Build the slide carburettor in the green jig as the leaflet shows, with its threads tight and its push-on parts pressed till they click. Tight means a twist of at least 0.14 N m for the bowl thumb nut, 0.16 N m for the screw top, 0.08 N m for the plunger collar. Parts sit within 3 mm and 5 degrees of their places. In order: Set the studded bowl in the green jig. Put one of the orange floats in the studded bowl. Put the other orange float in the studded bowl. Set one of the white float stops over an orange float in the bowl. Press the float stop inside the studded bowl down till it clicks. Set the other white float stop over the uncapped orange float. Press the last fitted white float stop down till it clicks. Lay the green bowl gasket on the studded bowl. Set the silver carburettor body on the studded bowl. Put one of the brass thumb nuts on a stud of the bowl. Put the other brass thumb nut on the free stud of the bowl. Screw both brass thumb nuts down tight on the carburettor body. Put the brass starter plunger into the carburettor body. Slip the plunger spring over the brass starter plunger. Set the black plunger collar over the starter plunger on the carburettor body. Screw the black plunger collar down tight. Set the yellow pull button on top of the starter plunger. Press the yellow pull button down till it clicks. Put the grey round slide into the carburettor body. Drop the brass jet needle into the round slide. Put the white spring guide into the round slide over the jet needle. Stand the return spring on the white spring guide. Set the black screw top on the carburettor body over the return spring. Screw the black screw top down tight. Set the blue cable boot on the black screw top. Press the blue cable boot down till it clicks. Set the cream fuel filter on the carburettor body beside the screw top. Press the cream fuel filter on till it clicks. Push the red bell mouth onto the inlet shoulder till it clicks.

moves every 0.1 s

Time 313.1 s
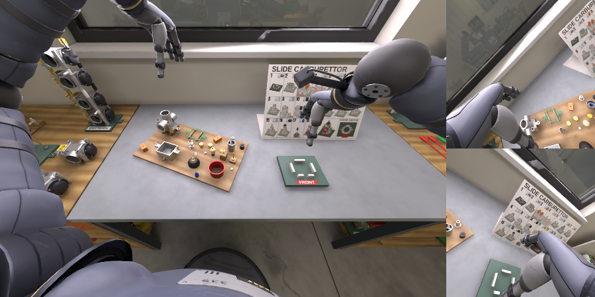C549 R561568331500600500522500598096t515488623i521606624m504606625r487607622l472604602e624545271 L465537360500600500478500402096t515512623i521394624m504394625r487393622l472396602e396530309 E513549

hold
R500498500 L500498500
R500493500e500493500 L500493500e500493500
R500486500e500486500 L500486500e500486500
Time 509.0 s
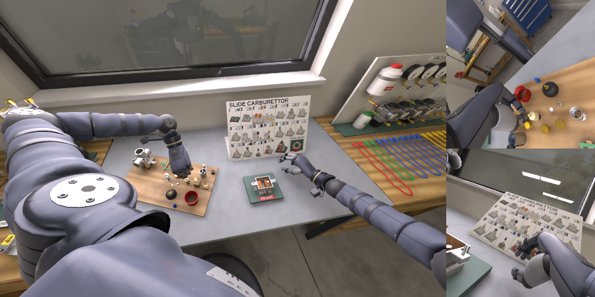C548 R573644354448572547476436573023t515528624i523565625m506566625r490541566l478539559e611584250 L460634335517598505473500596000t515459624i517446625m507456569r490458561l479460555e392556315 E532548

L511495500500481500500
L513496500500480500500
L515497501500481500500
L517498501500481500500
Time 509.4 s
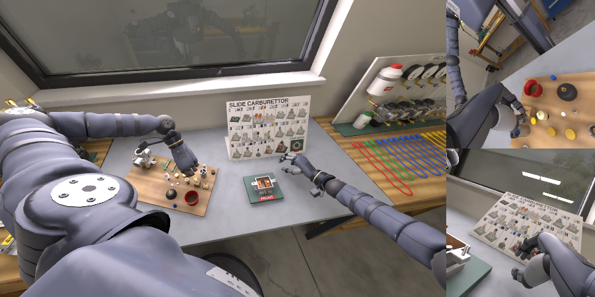C548 R573644354448572547476436573023t515528624i523565625m506566625r490541566l478539559e611584250 L466633335514599509447500585000t515459624i517446625m507456569r490458561l479460555e390554314 E532548

L519498501500481499500
L520498502500481499500
L520498502500481500500
L520499501500481500500
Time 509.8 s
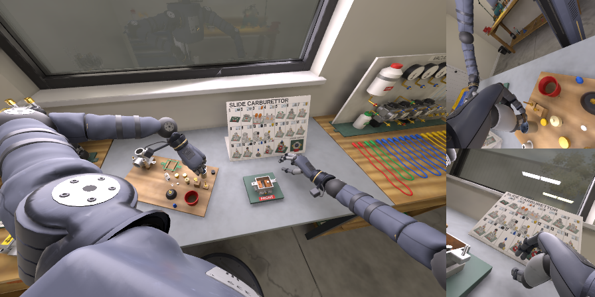C548 R573644354448572547476436573023t515528624i523565625m506566625r490541566l478539559e611584250 L474632336511599513426500567000t515459624i517446625m507456569r490458561l479460555e390554313 E532548

L521499501500481499500
L521498501500481499500
L520498501500481500500
L520498500500481500500
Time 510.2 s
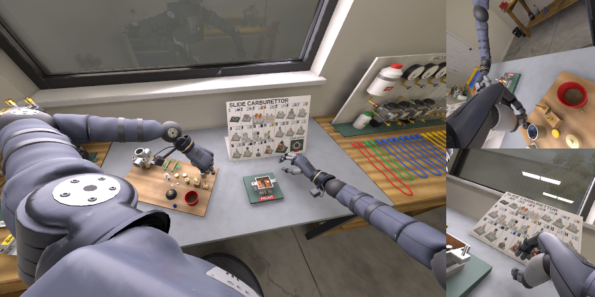C548 R573644354448572547476436573023t515528624i523565625m506566625r490541566l478539559e611584250 L482632337508599515412500547000t515459624i517446625m507456569r490458561l479460555e391555314 E532548

L520498500501480500500
L520499500501480500500e506503508
L520499500500481500500e507503509
L520498500500481500500
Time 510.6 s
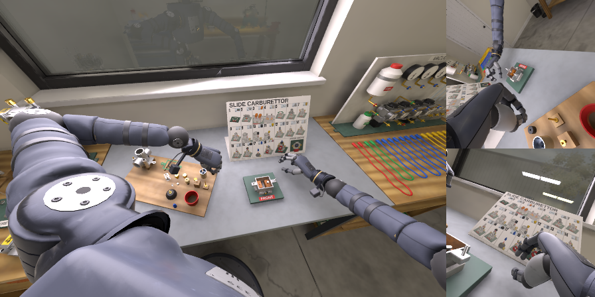C548 R573644354448572547476436573023t515528624i523565625m506566625r490541566l478539559e611585250 L491631337503598517401500517000t515459624i517446625m507456569r490458561l479460555e393557317 E532548

L520499499500480500500
L520498499500480500500
L520498499500480500500
L520498499500480500500
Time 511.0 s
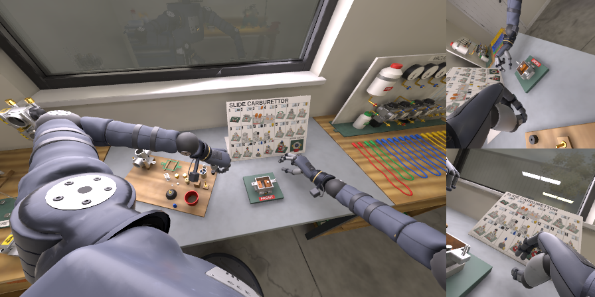C548 R573644354448572547476436573023t515528624i523565625m506566625r490541566l478539559e611585250 L498631336498598517400500492000t515459624i517446625m507456569r490458561l479460555e399561322 E532548

L520498499500480500500
L521498499500480499500
L521498498501481499500
L520498497501481500500e529519516
